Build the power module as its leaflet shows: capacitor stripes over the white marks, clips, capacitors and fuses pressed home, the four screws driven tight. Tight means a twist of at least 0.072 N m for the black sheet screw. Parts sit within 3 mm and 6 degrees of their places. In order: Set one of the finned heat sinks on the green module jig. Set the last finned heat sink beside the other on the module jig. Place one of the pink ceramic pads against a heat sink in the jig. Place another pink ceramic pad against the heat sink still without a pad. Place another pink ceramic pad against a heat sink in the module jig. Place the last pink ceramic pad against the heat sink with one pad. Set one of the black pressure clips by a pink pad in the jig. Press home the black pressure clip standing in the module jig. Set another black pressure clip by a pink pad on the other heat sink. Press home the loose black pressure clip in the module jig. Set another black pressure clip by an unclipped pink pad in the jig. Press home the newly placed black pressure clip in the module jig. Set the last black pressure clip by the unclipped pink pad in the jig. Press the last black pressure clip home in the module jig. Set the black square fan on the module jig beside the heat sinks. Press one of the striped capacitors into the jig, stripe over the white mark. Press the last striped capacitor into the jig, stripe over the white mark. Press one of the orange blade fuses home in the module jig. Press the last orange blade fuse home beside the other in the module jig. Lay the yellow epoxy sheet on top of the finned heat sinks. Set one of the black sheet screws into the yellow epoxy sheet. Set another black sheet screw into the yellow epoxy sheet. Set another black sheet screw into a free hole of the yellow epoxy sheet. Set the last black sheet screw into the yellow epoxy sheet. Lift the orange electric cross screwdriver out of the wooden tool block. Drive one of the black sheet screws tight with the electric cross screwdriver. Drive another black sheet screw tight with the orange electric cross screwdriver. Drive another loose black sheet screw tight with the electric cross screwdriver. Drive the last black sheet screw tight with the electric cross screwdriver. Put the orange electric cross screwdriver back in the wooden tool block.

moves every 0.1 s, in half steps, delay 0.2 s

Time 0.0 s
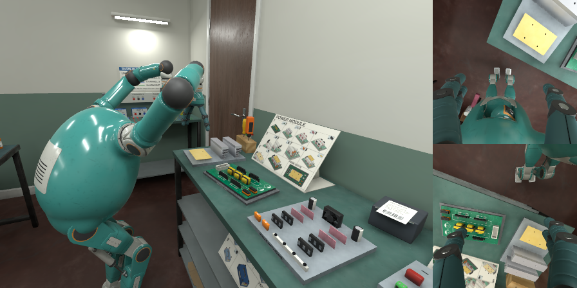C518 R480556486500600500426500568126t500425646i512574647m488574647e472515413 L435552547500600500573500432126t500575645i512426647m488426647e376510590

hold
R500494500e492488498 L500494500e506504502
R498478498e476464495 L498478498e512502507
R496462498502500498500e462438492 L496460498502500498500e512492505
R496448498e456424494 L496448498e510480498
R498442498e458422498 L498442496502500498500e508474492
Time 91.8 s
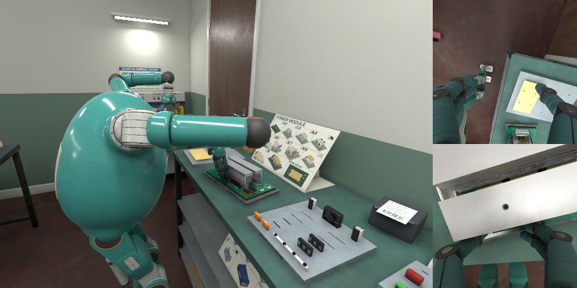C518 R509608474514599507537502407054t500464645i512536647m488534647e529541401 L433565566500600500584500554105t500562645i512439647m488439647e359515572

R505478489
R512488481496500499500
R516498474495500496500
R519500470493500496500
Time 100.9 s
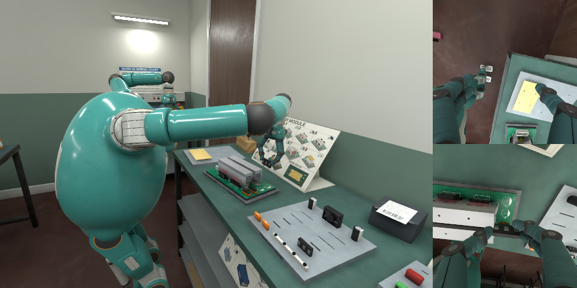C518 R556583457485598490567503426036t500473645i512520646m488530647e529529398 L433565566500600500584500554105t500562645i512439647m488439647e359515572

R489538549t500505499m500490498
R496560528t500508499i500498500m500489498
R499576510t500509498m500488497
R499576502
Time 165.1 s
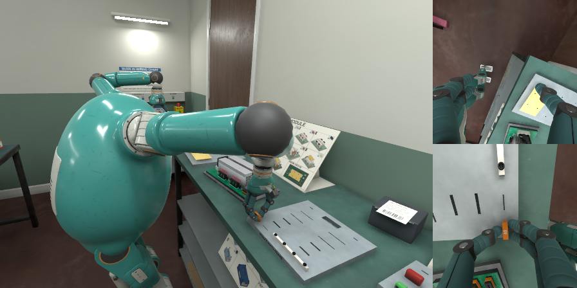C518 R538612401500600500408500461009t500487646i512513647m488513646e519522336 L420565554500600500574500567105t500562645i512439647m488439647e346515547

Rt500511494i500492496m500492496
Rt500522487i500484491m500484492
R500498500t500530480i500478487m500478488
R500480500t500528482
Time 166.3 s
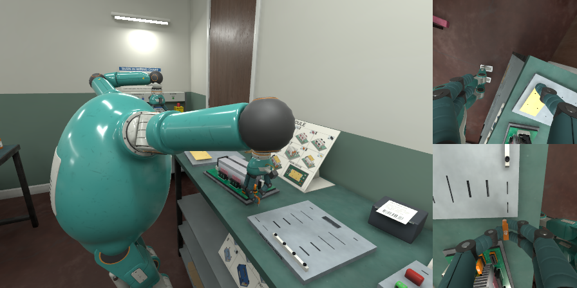C518 R537599410499600500410499457002t500491644i512510646m488510646e522521340 L420565553500600500574500567105t500562645i512439647m488439647e346515547

R490496589498486504500
R493498570498490504500
R494504553499492502500
R495518533
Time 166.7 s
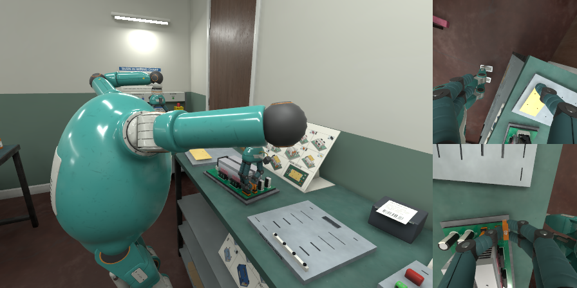C518 R535597429497600497414496449002t500491644i512510646m488510646e535525359 L420566554500600500574500567105t500562645i512439647m488439647e346515547

R498528517
R499520506
hold
hold
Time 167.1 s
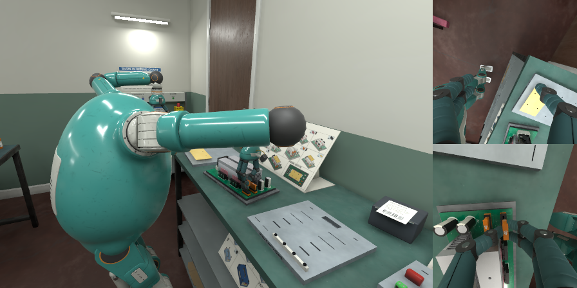C518 R534600439496600496417495445002t500491644i512510646m488510646e539528368 L420566554500600500574500567105t500562645i512439647m488439647e346515547

R501506498501500503500
R503510499501502503500
R503510499t500526484m500477488
R500510500
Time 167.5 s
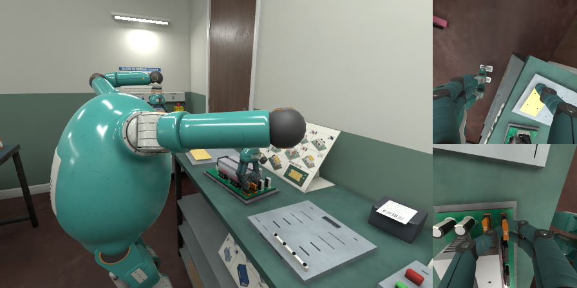C518 R534602439495600497417494445002t500491644i512510646m488510646e539529368 L420565554500600500574500567105t500562645i512439647m488439647e346515547

R499510502
R500510500
R500510500
R500512500
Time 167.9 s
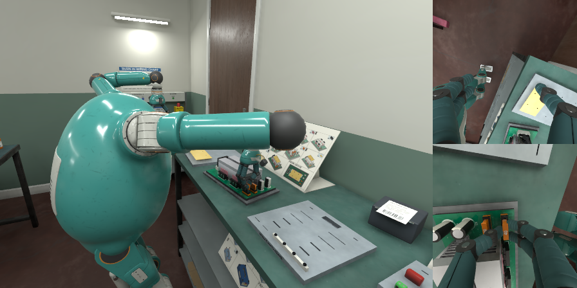C518 R534604440495600497416494446002t500491644i512510646m488510646e539530368 L420565554500600500574500567105t500562645i512439647m488439647e346515547

R501514498
R501516498
R501516498
R501520498
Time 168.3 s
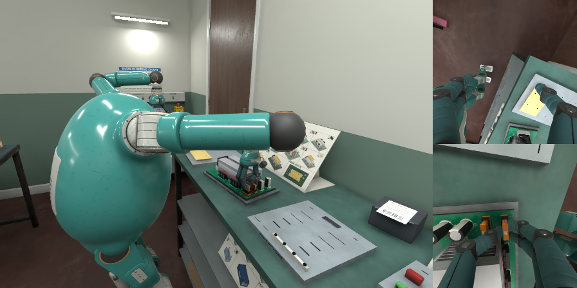C518 R534606440495600497416494446002t500492644i512510646m488510646e539531368 L420565554500600500574500567105t500562645i512439647m488439647e346515547

R501522498
R503522499499500502500
Rt500527483m500478489
R501516498
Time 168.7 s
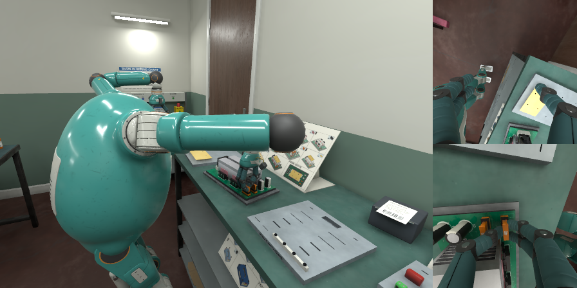C518 R534607440495600497416495446001t500492644i512510646m488510646e539532368 L420566554500600500574500567105t500562645i512439647m488439647e346515547

R501512498
R501508498
R500506500
hold
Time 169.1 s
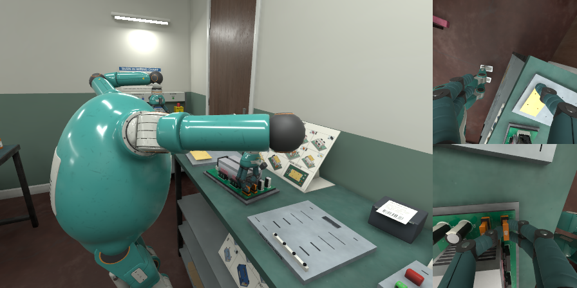C518 R534607440495600497416494446001t500492644i512510646m488510646e539532369 L420566554500600500574500567105t500562645i512439647m488439647e346515547

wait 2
Rt500514493i500488495m500488495
Rt500501500i500499500m500499500
Rt500498500i500501500m500501500
Rt500497500i500502500m500502500
Ri500502500m500502500
hold
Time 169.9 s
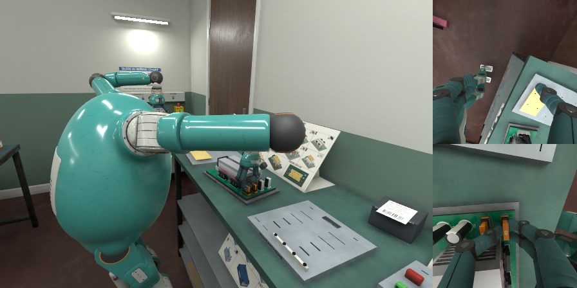C518 R534607440495600497416494446006t500490645i512512646m488512646e539532369 L420565554500600500574500567105t500562645i512439647m488439647e346515547

R500500500
Rt500499500
hold
R498500499m500499500
R498496499t500499500
R499490497
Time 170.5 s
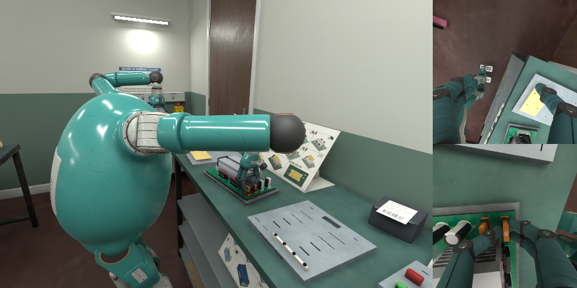C518 R534608440495600497416494446009t500488644i512514646m488514646e539532369 L420565554500600500574500567105t500562645i512439647m488439647e346515547

R499480497
R500470500e497480501
R500458500
R500448500t500499501m500501500
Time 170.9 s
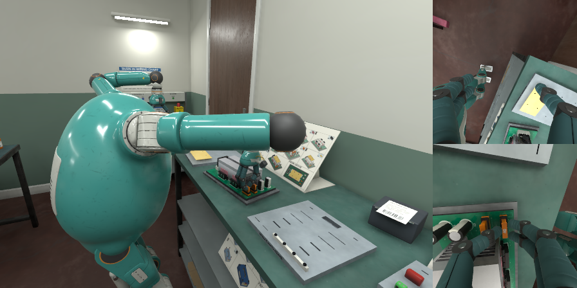C518 R534604439495600497416494446009t500487644i512514646m488513646e539531368 L420565554500600500574500567105t500562645i512439647m488439647e346515547

R500448500t500498501i500501500
R500456500
R500470500t500498500m500501500
hold
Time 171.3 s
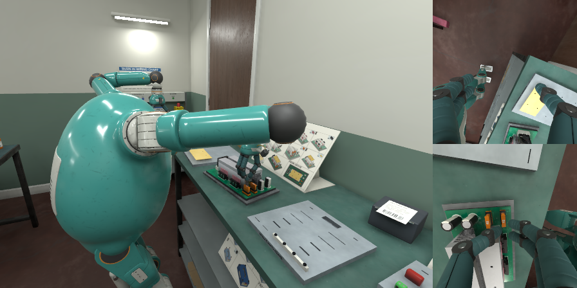C518 R534593439495600497416494446011t500486645i512514646m488514646e538526367 L420565554500600500574500567105t500562645i512439647m488439647e346515547

Rt500499500
hold
hold
R498492481t500499500i500501500m500501500 L516512499500504500500
R497482461501500498500 L537524498500506500500
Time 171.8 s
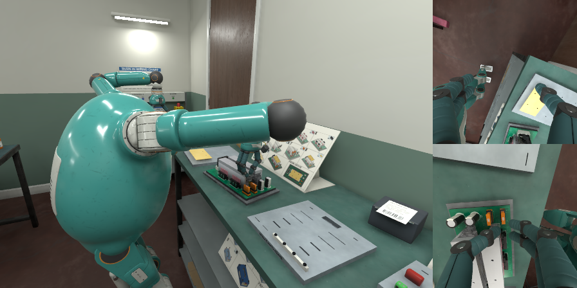C518 R534591439495600497416494446013t500485645i512514647m488514646e538524367 L420565554500600500574500567105t500562645i512439647m488439647e346515547

R498472441 L556536494500510500500
R496464422501500498500 L572546495500514500500
R495456406502500496500 L588556494500516500500
R492450398 L597562494500518500500
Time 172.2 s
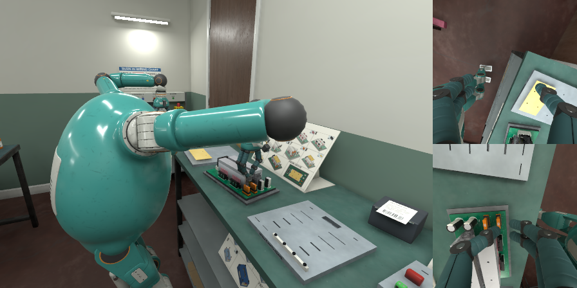C518 R533587432496600497416495446015t500484645i512515647m488515646e534522359 L427570553500600500577500563105t500562645i512439647m488439647e353514552

R490448393501500498500 L602566492500518500500
R492450394501500498500 L602566492501518498500
R494454403501500498500 L602566492501520498500e614522527
R494460417501500498500 L599564493501520498500
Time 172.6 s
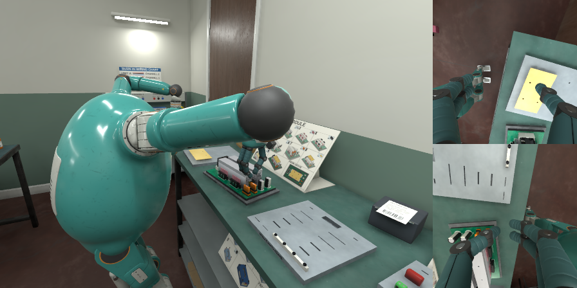C518 R532576409498600499416498446015t500484645i512515647m488515646e517515337 L448584551499600499585501553105t500562645i512439647m488439647e375516563

R496470436 L591558496501516498500
R498478454 L578550496501514498500
R498488477 L560540496501512498500
L543526499501508498500
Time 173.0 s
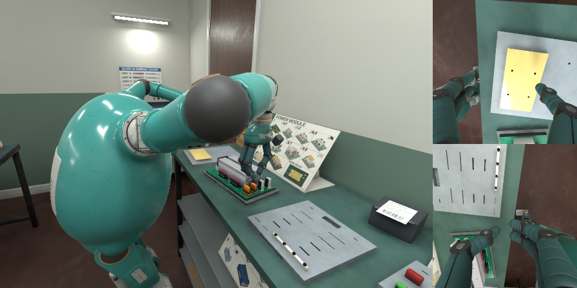C518 R531567391500600500416500446015t500484645i512515647m488515646e498512323 L470597550499600499592501540105t500562645i512439647m488439647e400522568

L522514500
hold
R500500500 L500500500
hold
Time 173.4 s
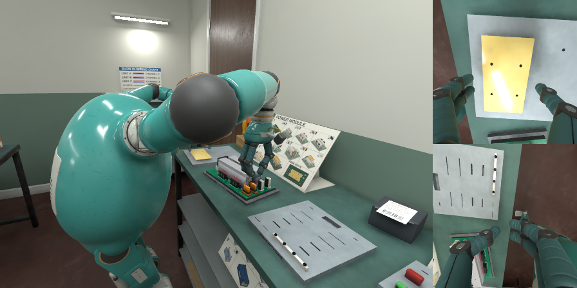C518 R530566388499600500416500446015t500484645i512515647m488515646e495512322 L480604549499600500594501534105t500562645i512439647m488439647e410526567

L500502500t500499500i500501500m500501500
L500512500
L501524498
L499528497500502500500
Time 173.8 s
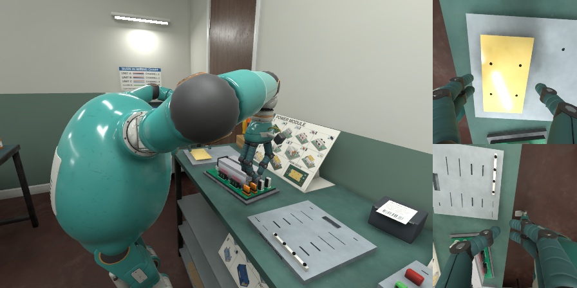C518 R530566388499600500416499446015t500484645i512515647m488515646e495512322 L480604549500600500594501534105t500561645i512439647m488439647e410526567

L499526497
R500500500501500498500 L499520497
L501516498
hold
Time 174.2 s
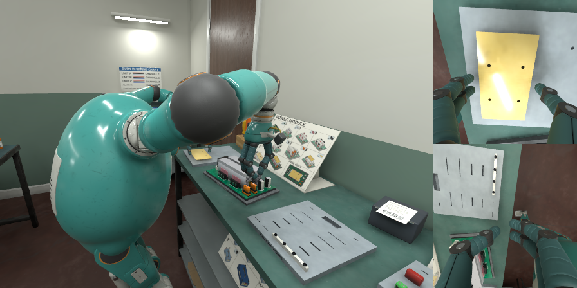C518 R530566388499600500416499446015t500484645i512515647m488515646e495512322 L480610548500600500594501534104t500561645i512440647m488440647e411529568

hold
L500500500
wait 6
Lt500496500i500505500m500505500
hold
Lt500496500i500505500m500505500
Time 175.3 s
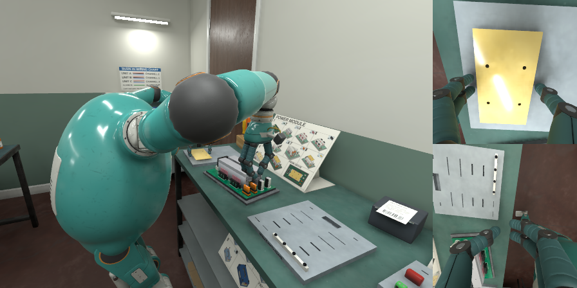C518 R530566388500600500416500446015t500484645i512515647m488515646e495512322 L480612548500600500594500534104t500561645i512440647m488440647e412530568

Lt500497500i500503500m500503500
hold
L501502498t500501500
Lt500498501i500504501m500503501
L500500500
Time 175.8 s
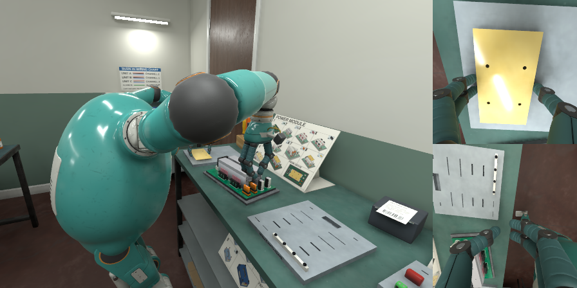C518 R530566388500600500416500446015t500484645i512515647m488515646e495512322 L480612548500600500594500534094t500556645i512445646m488445647e412530568

L500488500t500496500i500505500m500504500
L500466500t500497500
L504450495
L512442484500498500500t500496500i500503500e508470493
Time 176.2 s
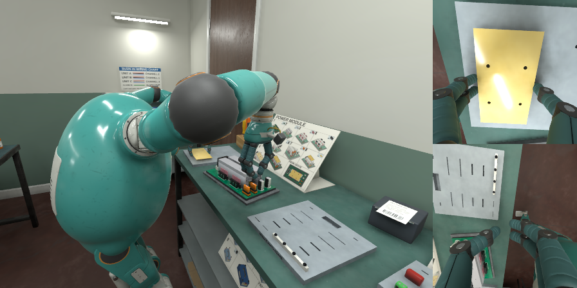C518 R530566388500600500416500446015t500484645i512515647m488515646e495512322 L480611548500600500594500534093t500556646i512447647m488447647e411530568

Re505506498 L524452465t500497500i500502500m500501500e525474490
L538468445500496500500t500498500i500501500e546486487
L550480424499492502500e567494482
L563482408500490500500t500499500m500501500e586496471
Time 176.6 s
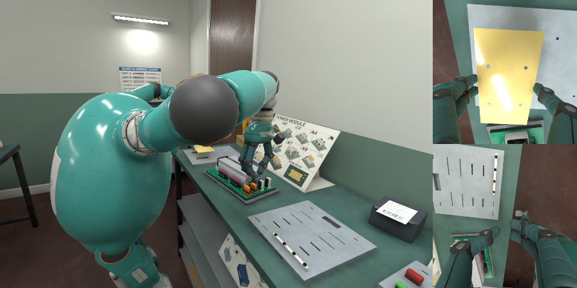C518 R530565388500600500416500446015t500484645i512515647m488515646e495512321 L483600544500600500594500534092t500557645i512448646m488448647e413524566

L572478397500490500500e595494460
L572482393500490500500i500501500e598496450
L573482391500490500500e596496440
L573480391499490497500e593494432
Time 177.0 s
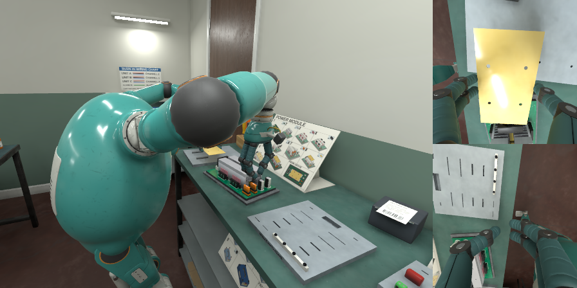C518 R530566388500600500416500446015t500484645i512515647m488515646e496513321 L498595521499600500591501542093t500557645i512447646m488447647e431523560

L571484390498490499500t500499500m500501500e589496423
L573482391500490500500
L571478397501490498500m500501500
L561486407499492497500m500500501
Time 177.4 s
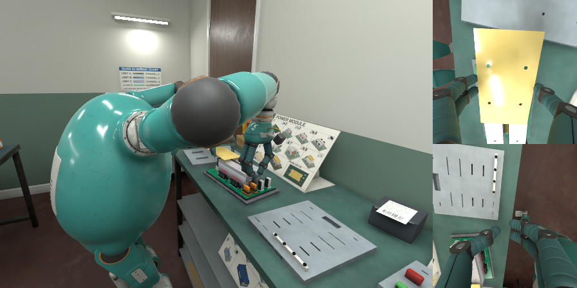C518 R530566388500600500416500446015t500484645i512515647m488515646e496513321 L514591497499600499587501549093t500557645i512447646m488447647e452522545

L551488423499494497500m500500501
L541492440500494500500m500501500
L529506459
L517524475499498497500t500497501m500502500
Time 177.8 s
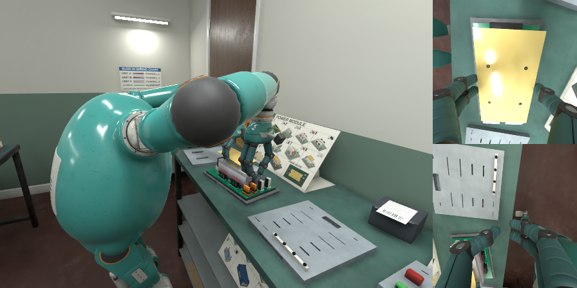C518 R530566388500600500416500446015t500484645i512515647m488515646e496513321 L525588479499600499585501553094t500557645i512447646m488447647e466522525

L508526488t500498501m500501500
hold
L500502500t500499500
hold
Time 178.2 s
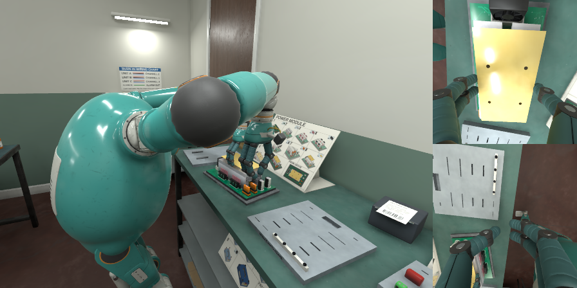C518 R530566388500600500416500446015t500484645i512515647m488515646e496513321 L530591473500600499583501555093t500557646i512447646m488447647e470525518

hold
L495504502496502498500
L490506502494502495500
L493504501494500495500
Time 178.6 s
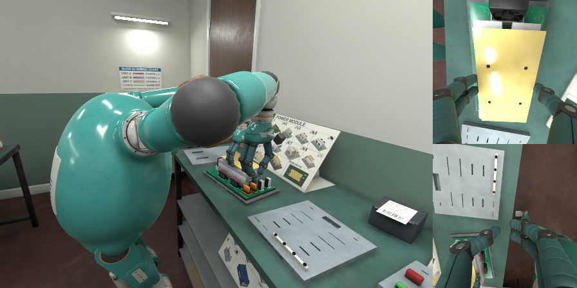C518 R530566388500600500416500446015t500484645i512515647m488515646e496513321 L530592473500600499584501555093t500557645i512447646m488447647e470525518

L497500501496500498500
Lt500499500
hold
Li500501500
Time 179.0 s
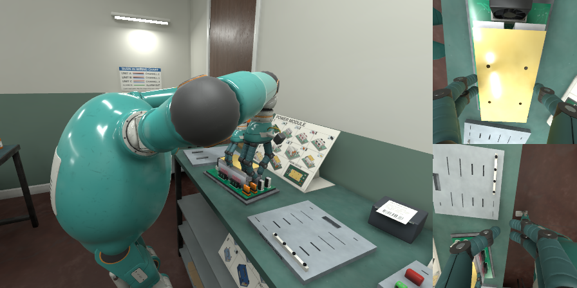C518 R530566388500600500416500446015t500484645i512515647m488515646e496513321 L528592473503600495584500554093t500557645i512447646m488447647e469526522

L500502500t500499500i500501500m500501500
L500504500t500501500i500499500m500499500
L500506500t500502500i500497500m500497500
L500500500t500504500i500496500m500496500
L500482500t500505500i500495500m500495500
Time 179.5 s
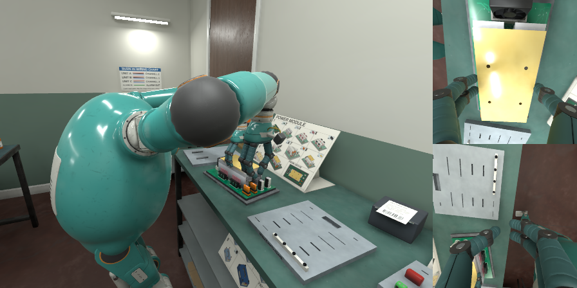C518 R530566388500600500416500446015t500484645i512515647m488515646e496513321 L528593473502600495584501554094t500558645i512447646m488447647e469526522

L500464500t500503500i500495500m500495500
L500456500t500501500
L501456498t500499500
L500472500
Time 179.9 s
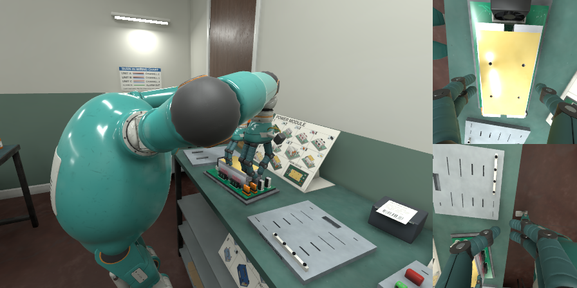C518 R530566388500600500416500446015t500484645i512515647m488515646e496513321 L528589473502600495584501554103t500562645i512442646m488442647e468524522

L500492500
hold
hold
E493497
E477492
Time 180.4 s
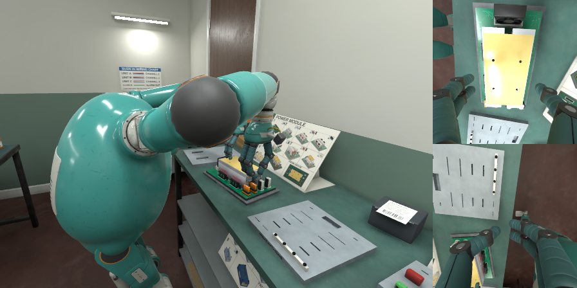C518 R530566388500600500416500446015t500484645i512515647m488515646e496513321 L528583473502600495584501554104t500561645i512440646m488440647e468521522

E463488
E464488
hold
hold
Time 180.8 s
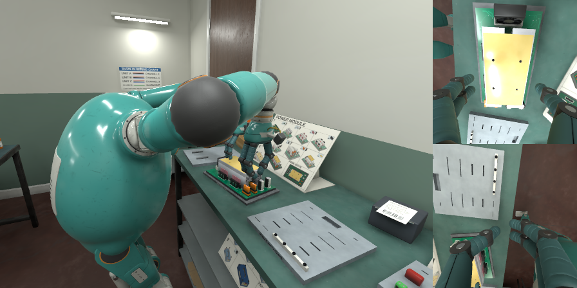C518 R530566388500600500416500446015t500484645i512515647m488515646e496513321 L528583473502600495584501554104t500561645i512440646m488440647e468521522

hold
hold
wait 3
R509518497503508505500 L483498514t500491500i500509500m500507499
R519538491506518508500 L462494530t500487500i500512500m500511499
